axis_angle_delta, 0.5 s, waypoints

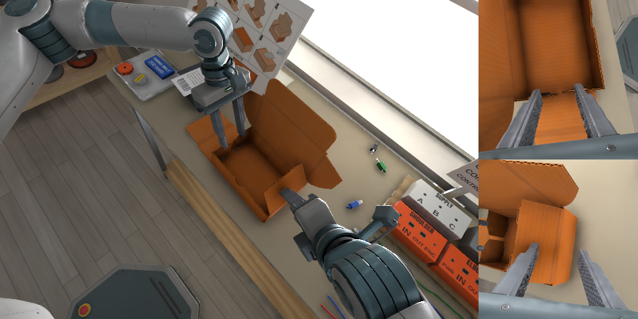R 616 -89 100, 36 47 -80, -3 -86 -52, 60. L 642 145 77, 0 -33 -94, -100 4 -1, 50. Base. Camera 389 -88 601, 37 29 -88, 74 -67 9

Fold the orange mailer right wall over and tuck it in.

right position: -0.2 3.0 -3.1; rotation: -0.29 -0.75 -0.59 4.0; gripper: 3.1
left position: 0.0 0.1 -0.9; rotation: 0.88 0.28 0.39 0.4; gripper: 5.1
base: 0.0 0.0 0.0
